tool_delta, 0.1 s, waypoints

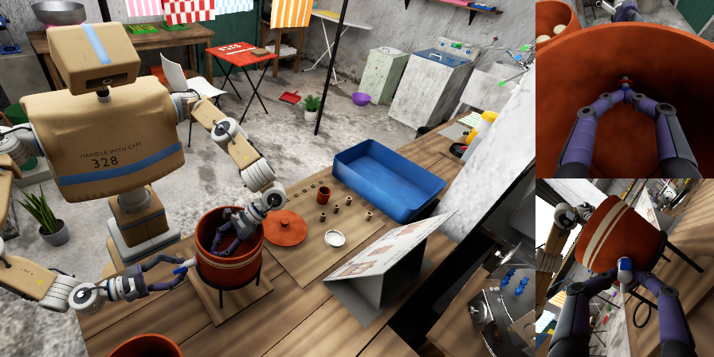R -181 727 445, 91 -7 41, 27 84 -47, 14, tips 0 -15 145, 0 15 146. L -90 702 486, -65 69 -31, -42 0 91, 0, tips 0 7 145, 0 -7 146. Base. Camera 907, 6 65 76, 100 -9 0

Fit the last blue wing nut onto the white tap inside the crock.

R500500500500500500486t500526487i500462478 L504500504t500476485i500537473
